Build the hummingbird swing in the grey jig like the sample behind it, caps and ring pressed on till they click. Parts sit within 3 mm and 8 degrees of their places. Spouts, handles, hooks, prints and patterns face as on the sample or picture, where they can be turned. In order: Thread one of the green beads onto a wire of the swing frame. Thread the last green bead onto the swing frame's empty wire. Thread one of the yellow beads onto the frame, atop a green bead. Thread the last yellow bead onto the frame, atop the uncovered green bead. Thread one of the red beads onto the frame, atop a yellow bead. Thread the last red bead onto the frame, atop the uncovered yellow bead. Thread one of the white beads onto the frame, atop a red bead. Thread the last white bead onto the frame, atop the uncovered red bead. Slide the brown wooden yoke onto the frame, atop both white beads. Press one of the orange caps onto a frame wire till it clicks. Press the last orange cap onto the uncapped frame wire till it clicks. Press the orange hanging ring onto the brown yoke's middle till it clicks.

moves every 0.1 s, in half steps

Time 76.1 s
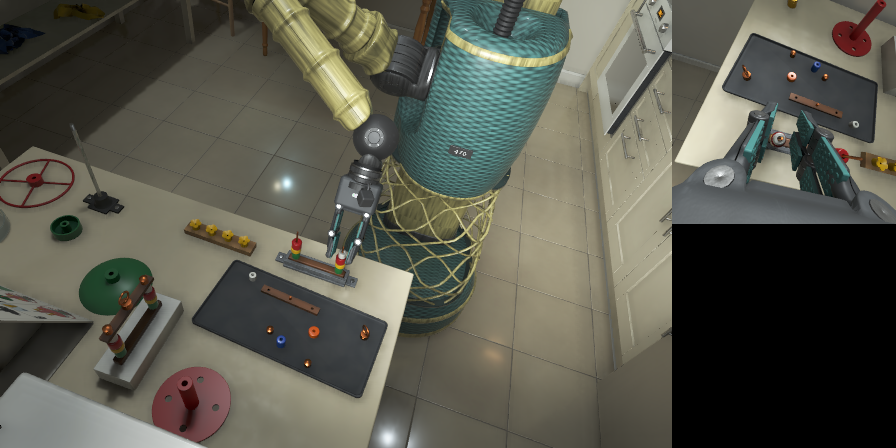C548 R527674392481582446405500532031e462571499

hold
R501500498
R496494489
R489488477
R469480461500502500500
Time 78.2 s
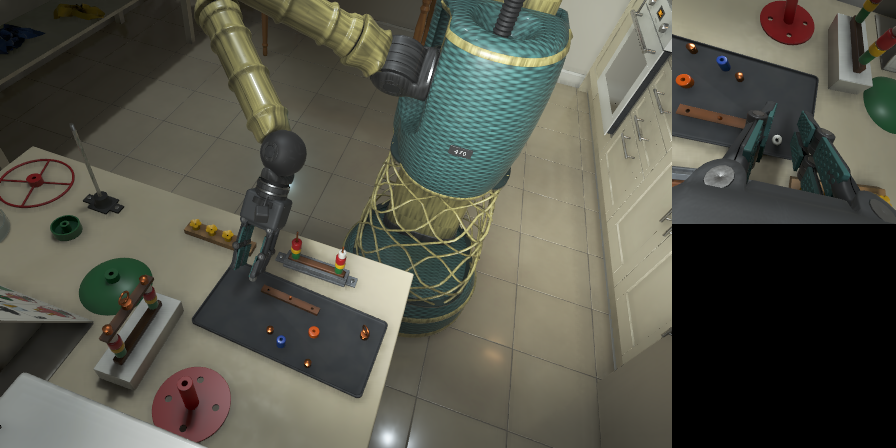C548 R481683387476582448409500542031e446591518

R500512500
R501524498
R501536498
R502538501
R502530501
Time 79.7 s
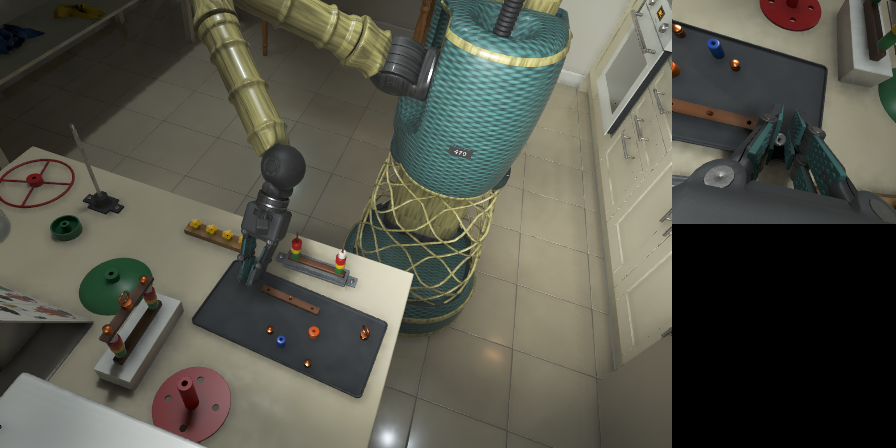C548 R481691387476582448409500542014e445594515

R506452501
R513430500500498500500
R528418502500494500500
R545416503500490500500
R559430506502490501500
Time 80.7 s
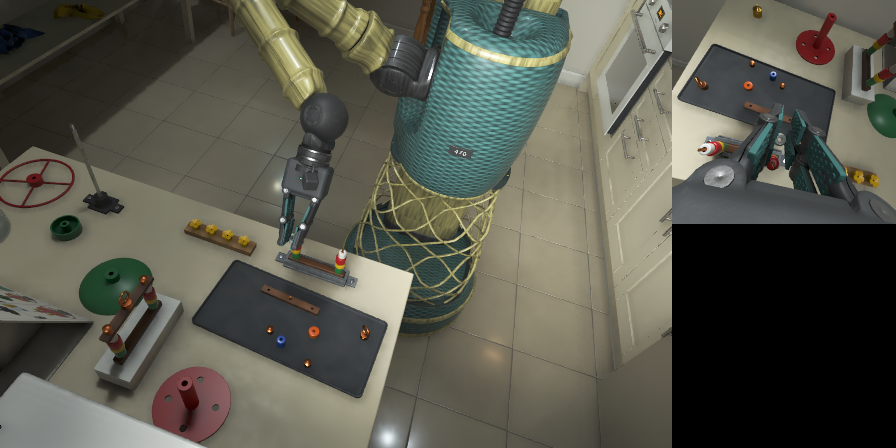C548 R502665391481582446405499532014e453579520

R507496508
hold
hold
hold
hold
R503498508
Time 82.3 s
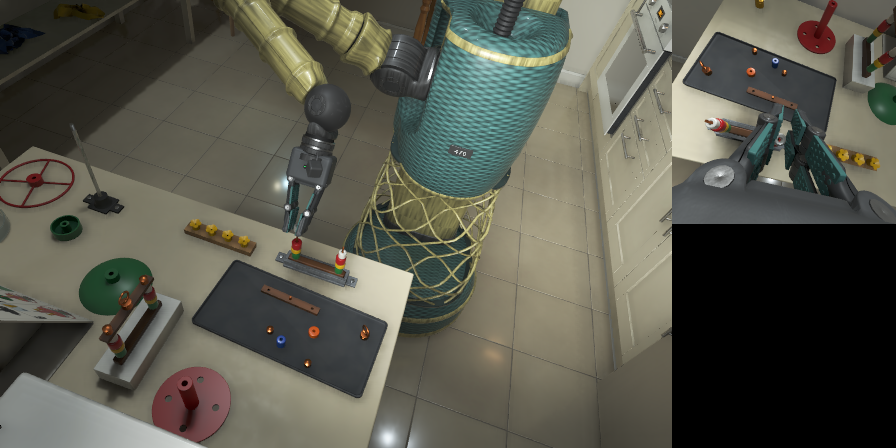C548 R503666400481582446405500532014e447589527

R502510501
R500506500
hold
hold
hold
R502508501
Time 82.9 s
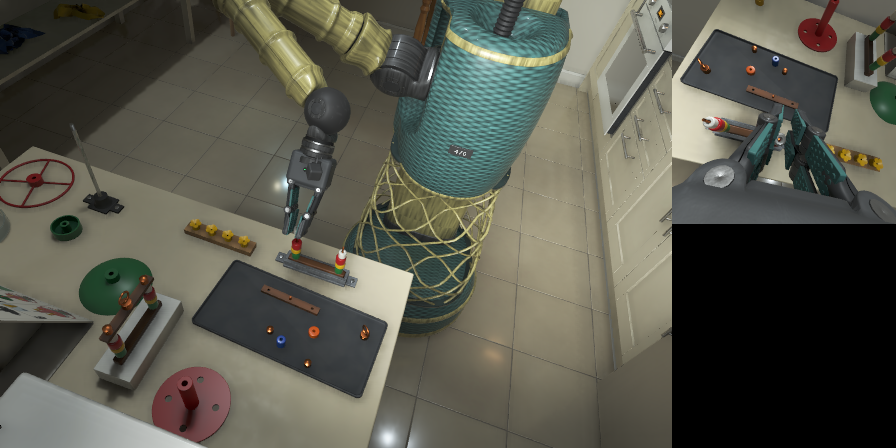C548 R503668400481582446405499532014e447590526

R502516501
R501524498
R501528498
R500522500
R502514501500500500517
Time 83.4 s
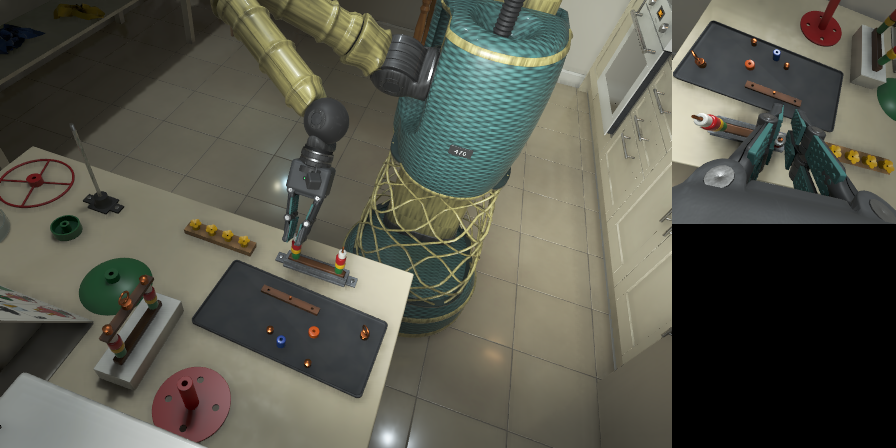C548 R503673400481582446405499532014e446591524

R502506501
hold
hold
R501498498
R500496491
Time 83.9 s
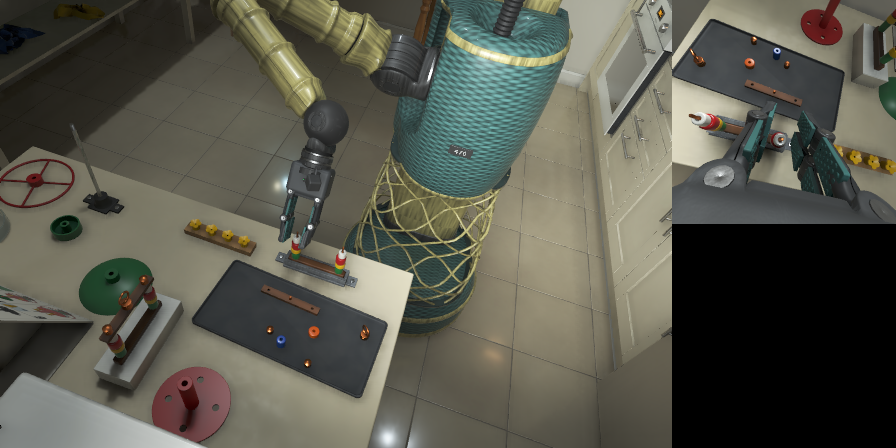C548 R503674400481582446405500532031e446591524

R500494482502496501500
R500496476505486503500
R501502474511474505500
R500506476513468506500
R501508478513466506500
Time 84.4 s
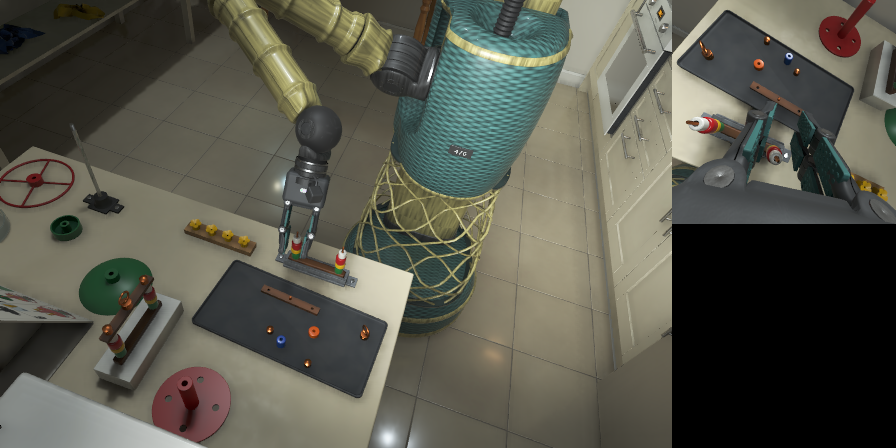C548 R503675393488586450401494513031e448588519

R501508483513466506500
R501508483513468506500
R501508483514468507500
R501508483514466507497
R500508485514466507497
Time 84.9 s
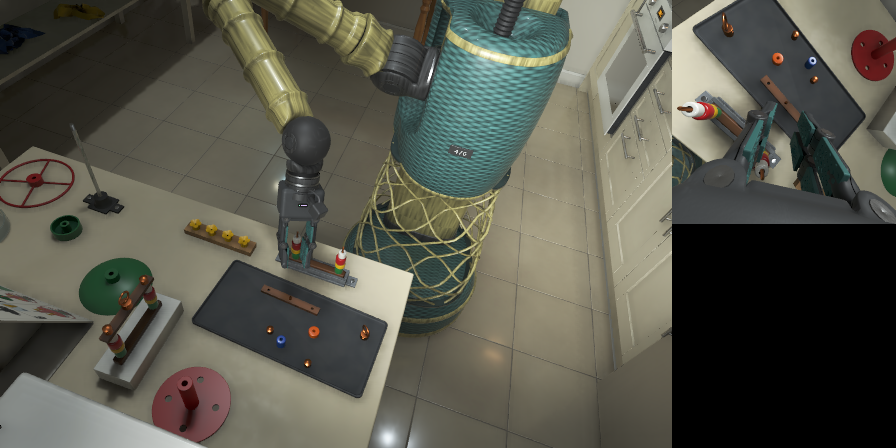C548 R503677389498591460403489481028e449586513

R501506487513468506500
R501508487513468506500
R500508485513466506500
R500508485514466507500
R501508487514468507500
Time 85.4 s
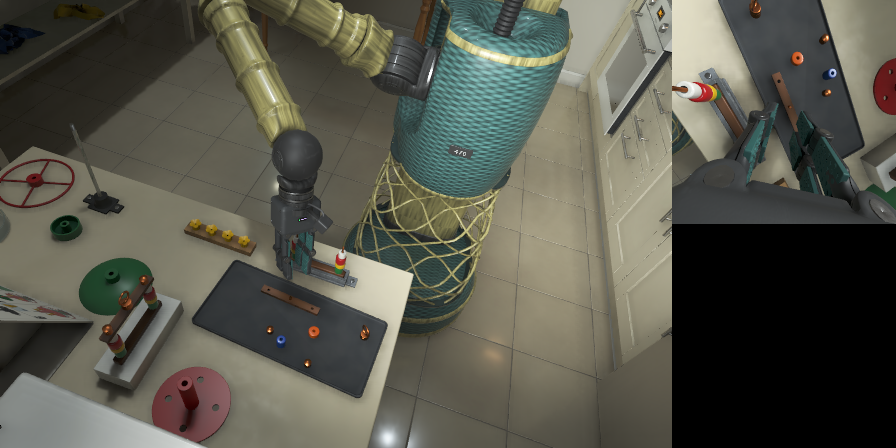C548 R503679385503596472414488450028e451586505

R502508486513468506500
R500508485513466506500
R500510487514466507500
R500510487514468509500
R500510485514468509500
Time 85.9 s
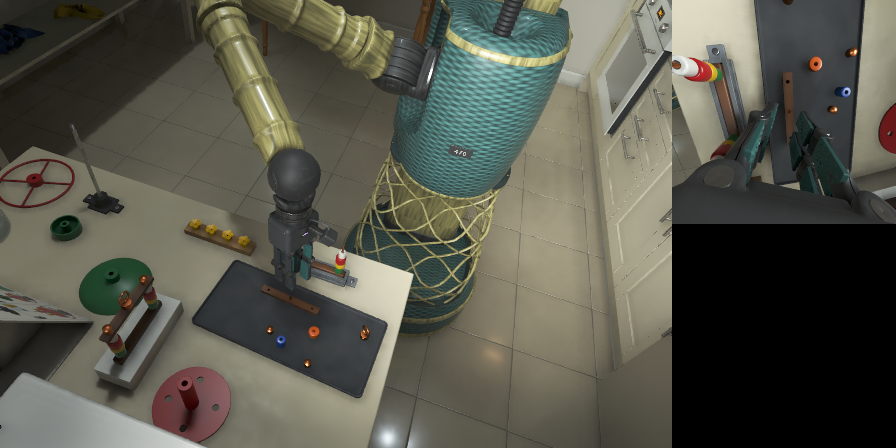C548 R503682381503599486434491425028e453587495

R500510485513468506500
R500514485513468506500
R500516485514468507500
R500514485513472506500
R501512487509478504500
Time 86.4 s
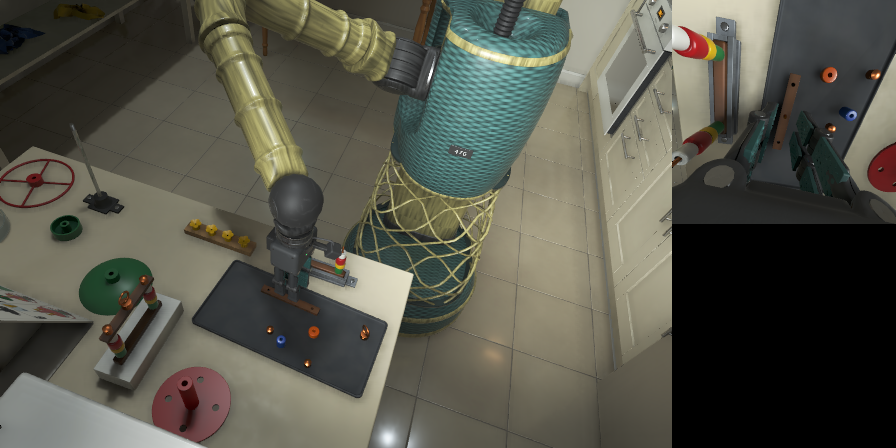C548 R503686377501600499458499409028e457588483

R500508496505488503500
hold
hold
hold
hold
R500512500
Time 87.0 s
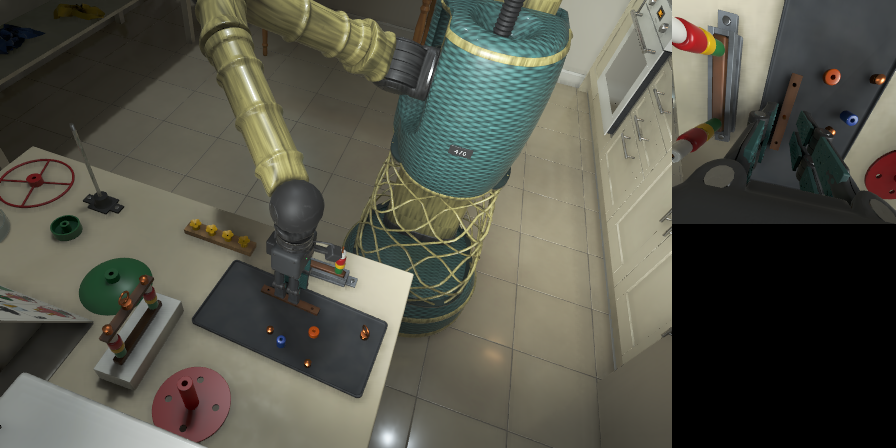C548 R503687377500600500461500408028e457588481

R500524500
R500536500
R501538498
R502530501
R502518501
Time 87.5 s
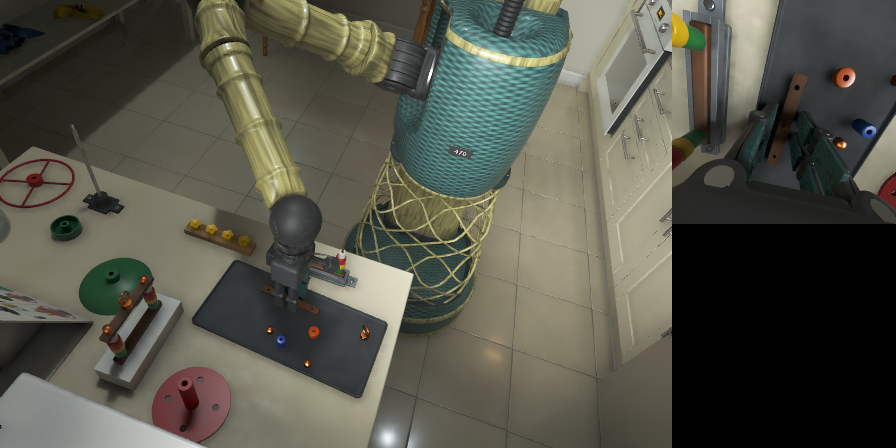C548 R503695377500600501461501408028e457591478

R500506500
hold
R500500500499500502472
hold
hold
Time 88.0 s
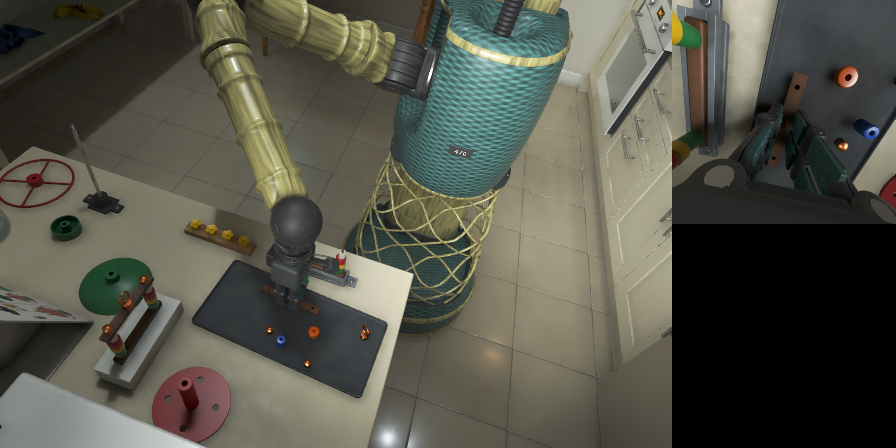C548 R503696377499600500461500408015e457591478

hold
R502496501
R503486499
R505470498
R513446495500498500500
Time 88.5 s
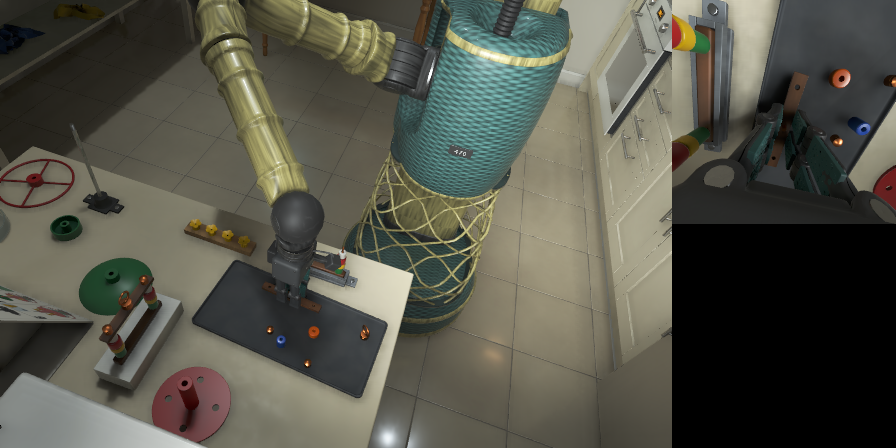C548 R504692377499600500461500408015e457590479

R526426492500496500500
R538416489500492500500
R545418488500490500500
R545430493501492498500
R538444500
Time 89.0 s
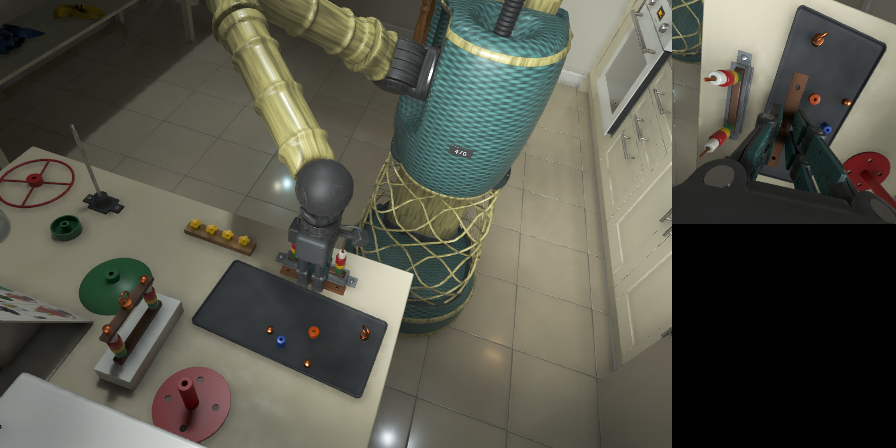C548 R514671374500600500467500406015e462582479

R526464506500498500500
R514478507
R506490505
hold
hold
hold
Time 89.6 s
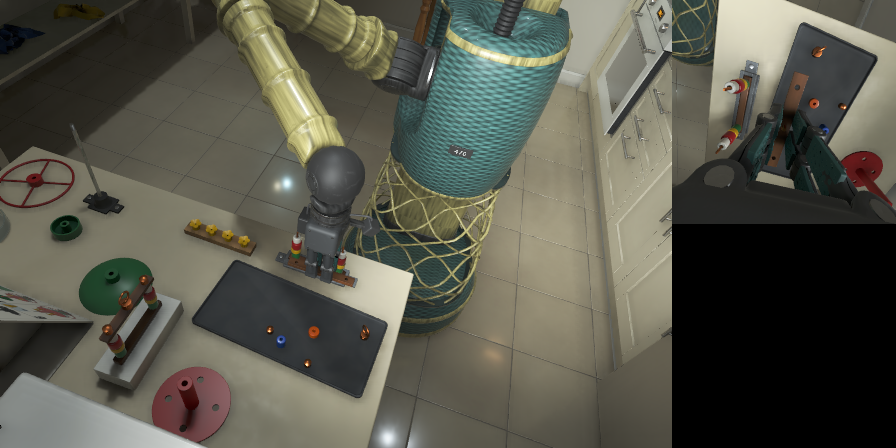C548 R516667376500600500468500405015e463579480

hold
R500500513
R500500529
R499498548
R500498562
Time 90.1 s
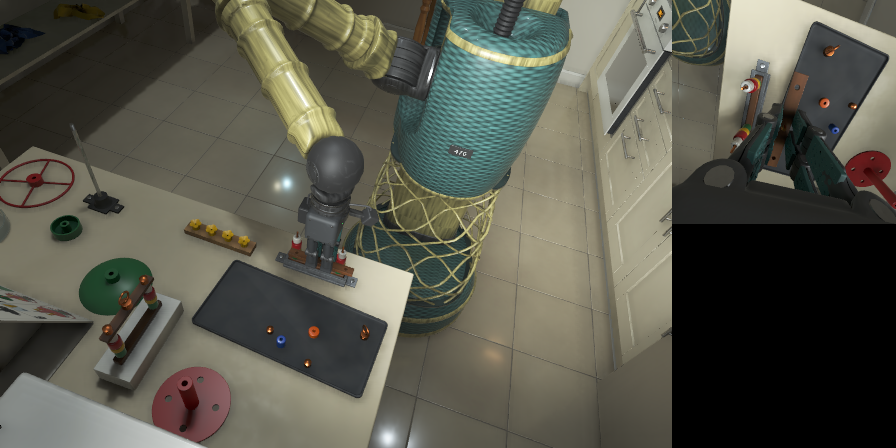C548 R516667383500600499468499405015e461579485

R499500568
R500502566
R501502554503498499500
R502502538
R501504522
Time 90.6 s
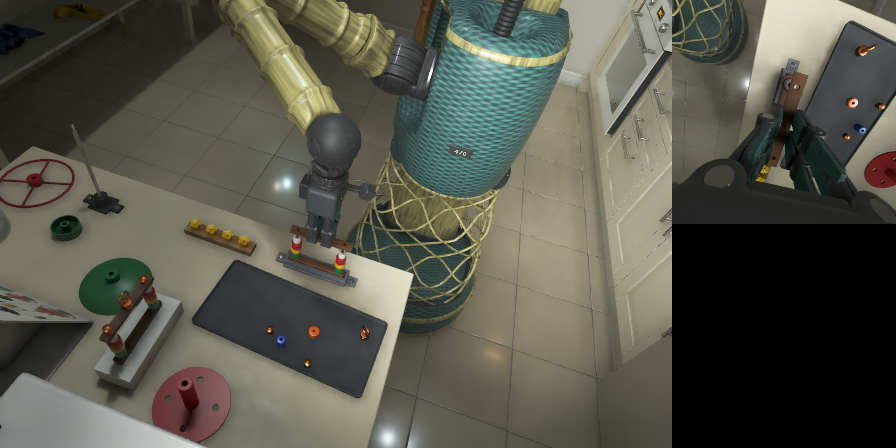C548 R516668397500600500469500405015e456581497

R499506511
R500506504
R502506501
R502508501
R500510500
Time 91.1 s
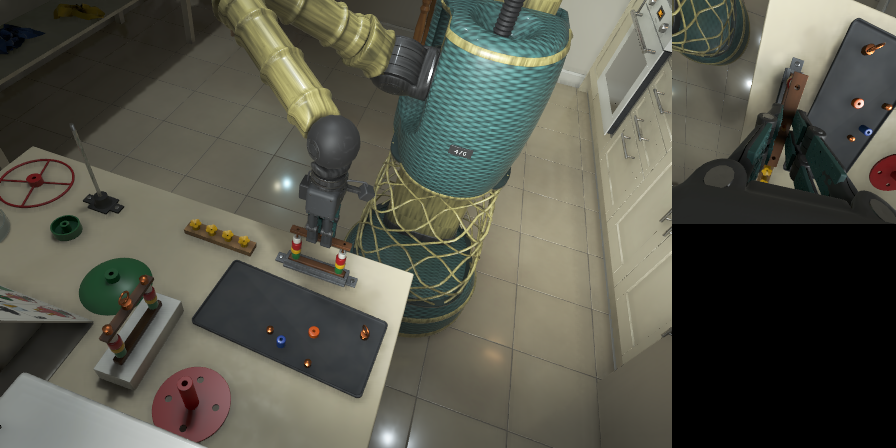C548 R516670398500600500468500405015e455582498

hold
R501502498
hold
hold
R502506501
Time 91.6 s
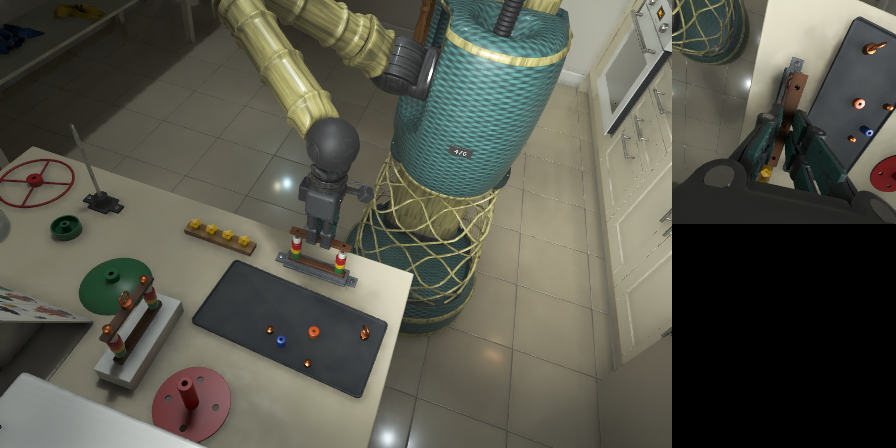C548 R516671398500600500468500405015e455582497

R502512501
R500514500
R500510500500500500515
hold
hold
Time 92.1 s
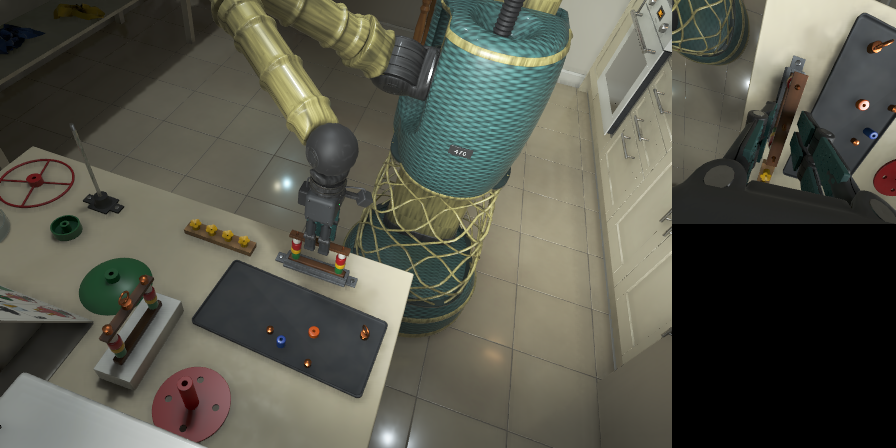C548 R516673398500600500468500405030e455583497

hold
R503498499
R501488498
R500476491
R500466467
R499468440
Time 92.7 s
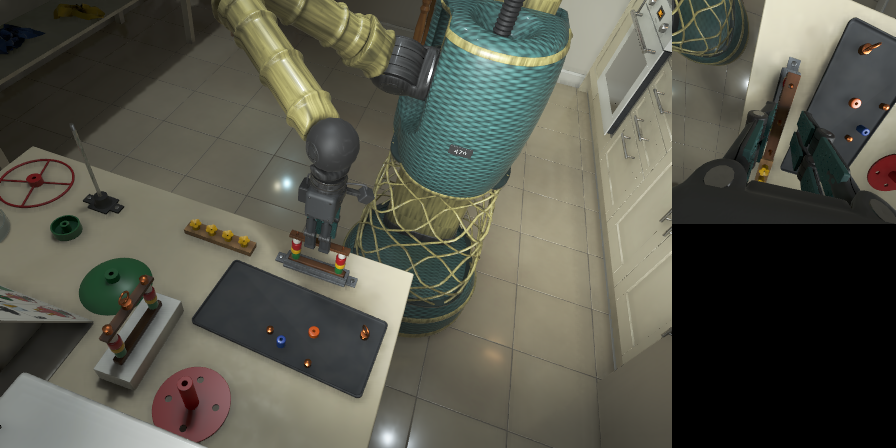C548 R516669395500600500468500405030e456581495

R497486417
R496506405500500500495
R495522403
R494530404
R496534405
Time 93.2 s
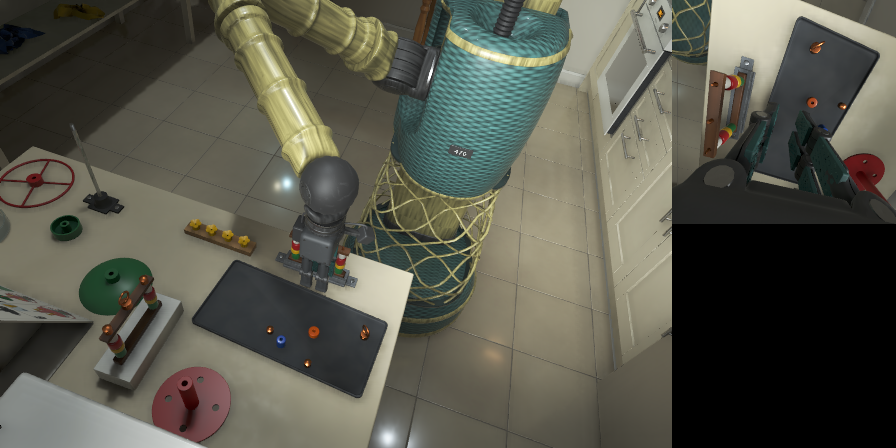C548 R514671371500600501468501405025e464581476

R497538408
R496542410
R495544416
R495540429
R497534446
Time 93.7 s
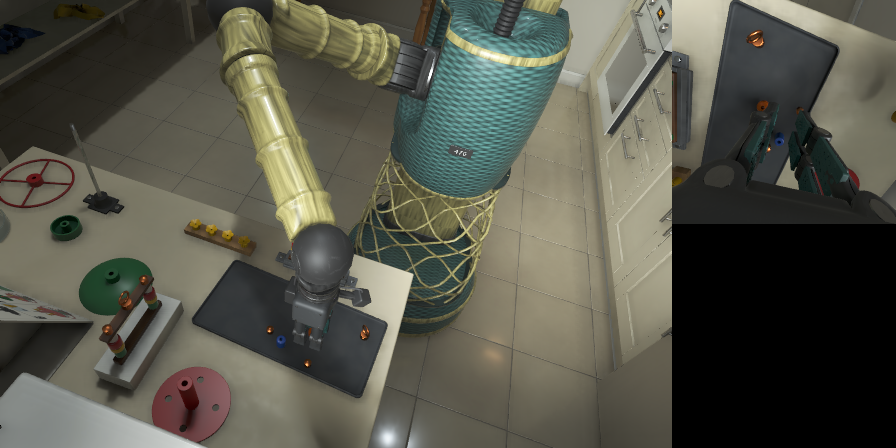C548 R513681348501600501469501405025e472589456

R498524466497502501500
R500516480
R499508493
R499502497
hold
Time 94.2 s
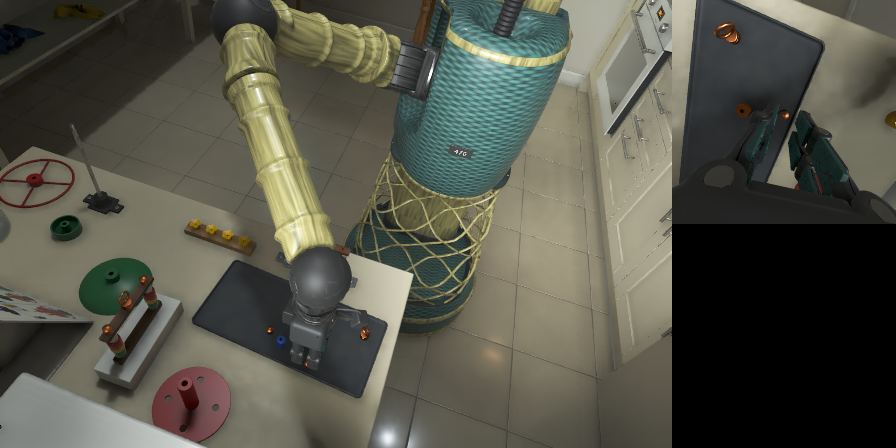C548 R513685343500600500468500405025e474592451

hold
hold
R500512500
R500524500
R500536500
R500538500
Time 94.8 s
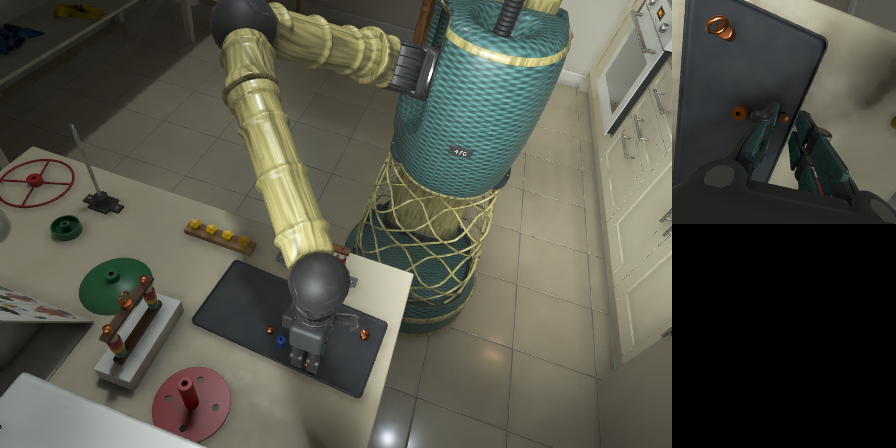C548 R513690343500600500468500405025e474594450

R502532501
R502520501
hold
R500502500
R500500500499500502475
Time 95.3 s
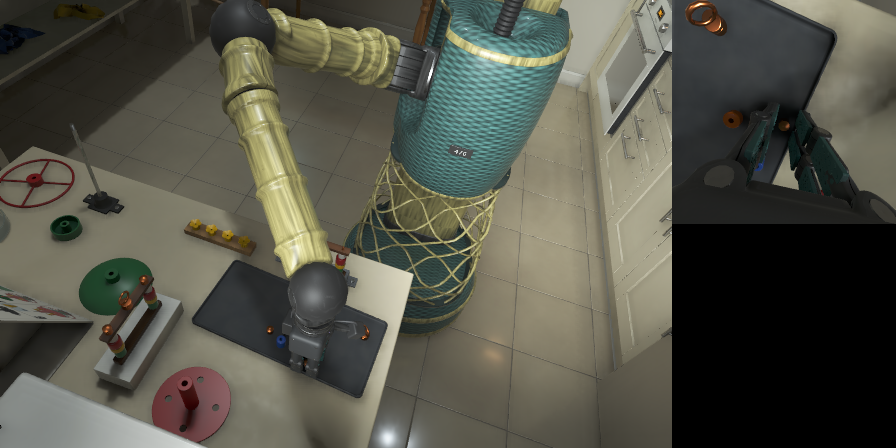C548 R513695343500600500468500405025e474596449

hold
hold
hold
R502496501
R501488503
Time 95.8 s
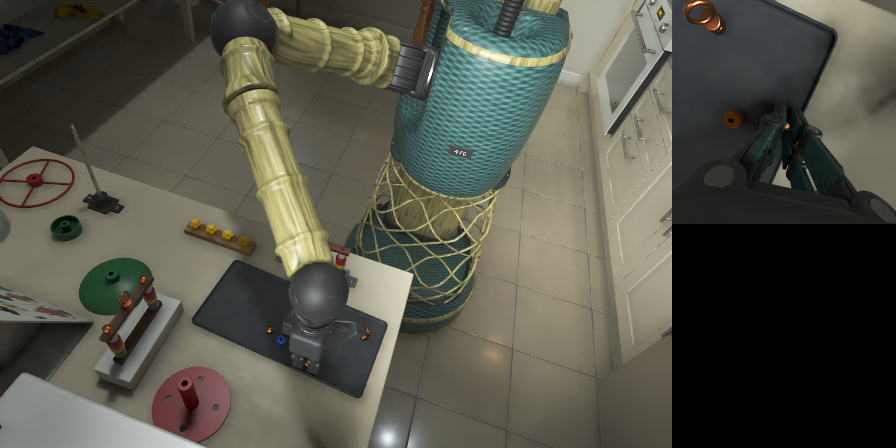C548 R513695343500600500468500405008e474596449

R503474508
R507456528
R513442548
R518438566e485456555
R522444576e483456560
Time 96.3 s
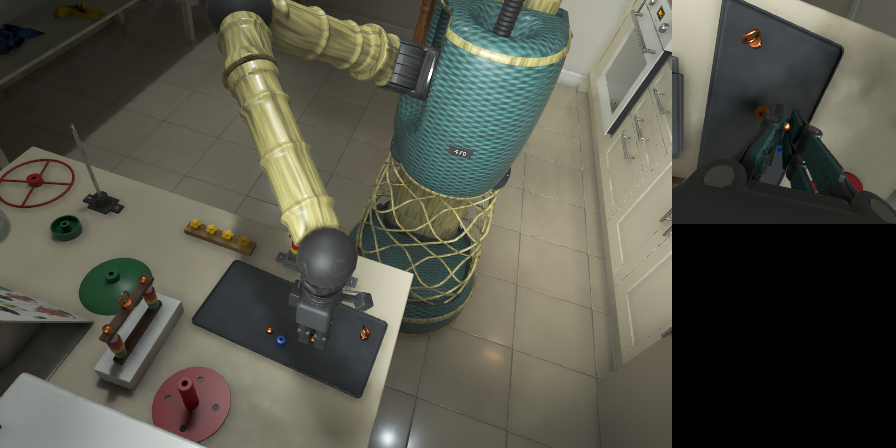C548 R515683352499600499468499405008e471588458

R525450584e478462565
R526452587e478466565
R526456587e481472564
R524460582e482476562
R522468572e486482553
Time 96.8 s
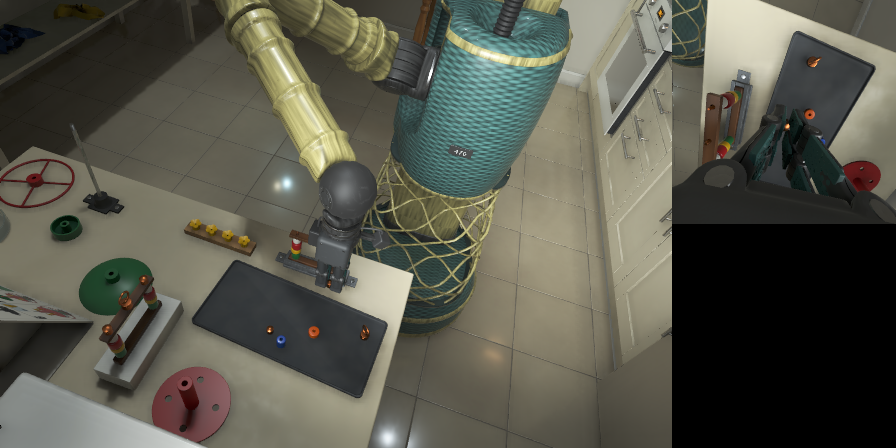C548 R522671375499600499468499405008e465579476

R518474557e489486541
R513482539503500499500e492492527
R508488521e495494515
R505496509
hold
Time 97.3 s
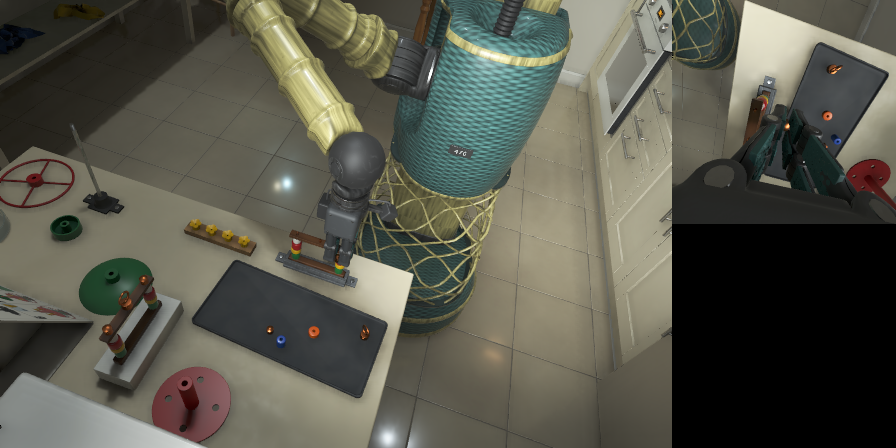C548 R524666384499600500468500405008e464576483

hold
hold
hold
R504498511
R508498521
R512500532
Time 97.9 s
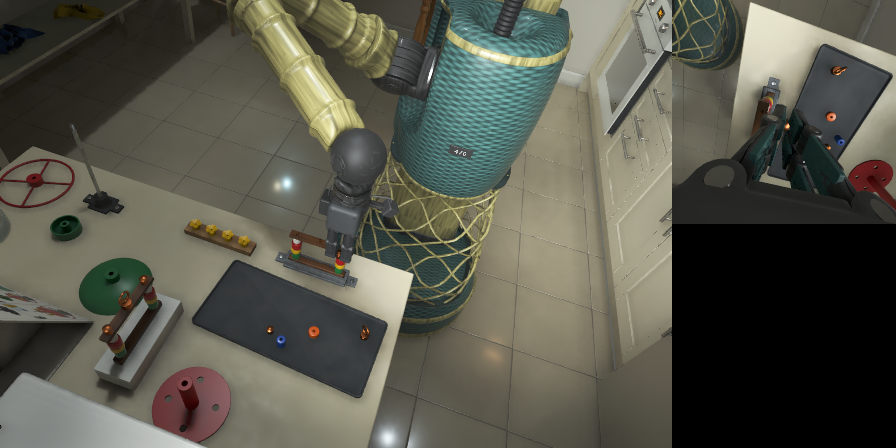C548 R525666387499600500468500405008e463576485

R513502537
R513502535
R510502527
R507504514
R504504506
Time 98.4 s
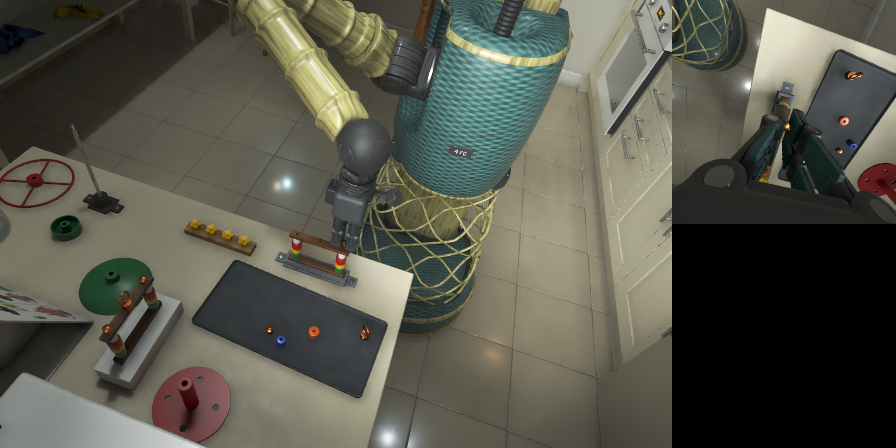C548 R528667394499600500468500405008e462576489

R501504503
R501506503
R500512500
R500516500
R500512500
